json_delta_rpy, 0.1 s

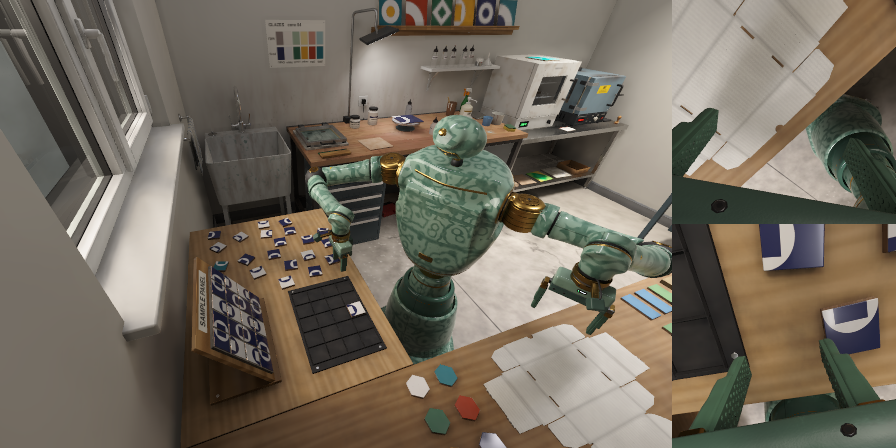R 409 -237 45, 0 0 -100, -46 -89 0, 61. L 346 425 230, 0 0 -100, 0 -100 0, 110. Base. Camera 1080 282 847, -63 -51 -59, -64 77 2

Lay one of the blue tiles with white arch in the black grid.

{"right": {"position": {"x": -13.4, "y": -18.9, "z": 0.0}, "rotation": {"roll": 0.2, "pitch": 0.0, "yaw": 0.3}}}
